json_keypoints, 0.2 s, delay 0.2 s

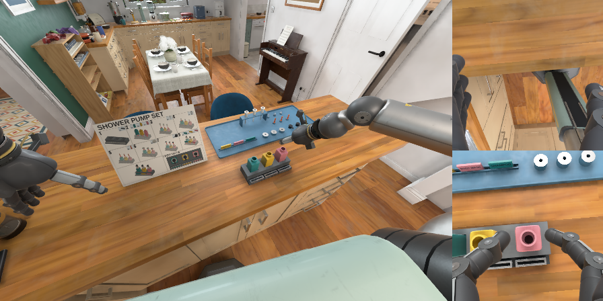R 546 -394 1113, 58 7 -81, 15 -99 3, 38, tips 0 -29 145, 23 102 130, 0 27 146, -23 103 129. L 376 330 1239, 0 0 -100, 0 -100 0, 126, tips 0 76 145, 23 -74 147, 0 -74 147, -23 -74 147. Base. Camera 131 -18 1589, 65 -14 -75, -22 -98 0
{"right": {"points": [475.5, -401.7, 1210.6, 541.2, -365.0, 1112.6, 549.9, -422.4, 1114.2], "thumb": [0.0, -28.8, 144.9], "index": [23.0, 102.1, 129.6], "middle": [0.0, 26.9, 146.1], "ring": [-23.0, 102.9, 128.9]}, "left": {"points": [375.7, 329.2, 1359.3, 375.8, 256.5, 1239.1, 375.8, 402.6, 1239.6], "thumb": [0.0, 75.7, 144.9], "index": [23.0, -74.1, 146.5], "middle": [0.0, -74.1, 146.5], "ring": [-23.0, -74.1, 146.5]}, "base": [0.0, 0.0, 0.000]}

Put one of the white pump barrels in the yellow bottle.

{"right": {"points": [475.8, -400.8, 1261.1, 541.1, -364.2, 1162.9, 549.9, -421.8, 1164.6], "thumb": [0.0, -29.3, 144.8], "index": [23.0, 102.5, 129.7], "middle": [0.0, 27.0, 146.1], "ring": [-23.0, 102.9, 129.1]}, "left": {"points": [375.9, 329.4, 1359.2, 376.0, 256.6, 1239.1, 376.0, 402.7, 1239.4]}, "base": [0.0, -0.2, 0.000]}
